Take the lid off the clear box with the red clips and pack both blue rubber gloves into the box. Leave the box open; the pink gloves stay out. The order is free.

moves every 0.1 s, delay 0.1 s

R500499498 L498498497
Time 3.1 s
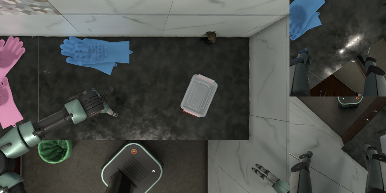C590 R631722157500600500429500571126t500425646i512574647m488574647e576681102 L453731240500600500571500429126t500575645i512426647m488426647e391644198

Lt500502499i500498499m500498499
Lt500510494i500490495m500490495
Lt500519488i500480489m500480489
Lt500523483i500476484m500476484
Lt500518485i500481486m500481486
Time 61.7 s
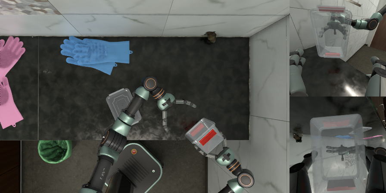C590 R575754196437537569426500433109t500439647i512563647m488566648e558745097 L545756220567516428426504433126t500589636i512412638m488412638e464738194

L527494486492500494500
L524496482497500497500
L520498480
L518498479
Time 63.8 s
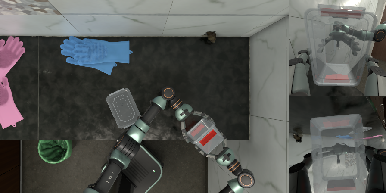C590 R575754196437537569426500433109t500439647i512563647m488566648e558745097 L565754207567500426426502433126t500579644i512428647m488428647e477737188

hold
Rt500515502i500481502m500497501
Rt500504501i500495501m500499500
Rt500499500i500501500m500501500
Rt500498500i500502500m500503500
Rt500497500i500503500m500504500
Rt500495500i500504500m500503500
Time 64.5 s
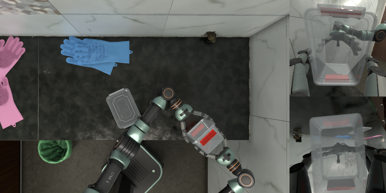C590 R575754196437536569426500433114t500436647i512565647m488569647e558745097 L565754207567500426426502433126t500579644i512428646m488428646e477738188

Rt500490499i500507500m500503500 L499498499
Rt500490499i500506500m500503500
Rt500493499i500504500m500503500
Rt500498500i500502500m500501500
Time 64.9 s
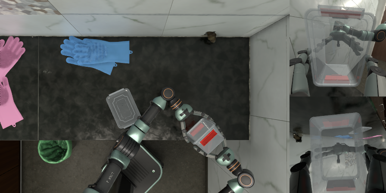C590 R575754196437536569426500433126t500425646i512573647m488574647e558745097 L565754207567500426426502433126t500578644i512428646m488428646e477738188

Rt500501500
Rm500499500
Rt500502500
Rm500499500
L498498499
Rt500499500 L493498505
L488499511
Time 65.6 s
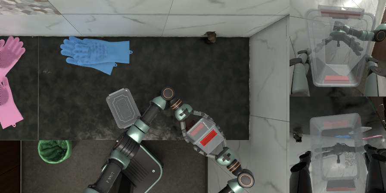C590 R575754196437536569426500433126t500426646i512574647m488574647e558745097 L564754207567500426426502433126t500578644i512428646m488428646e477738188

R499499499 L484498516
L481498517
L484498514
L488499509
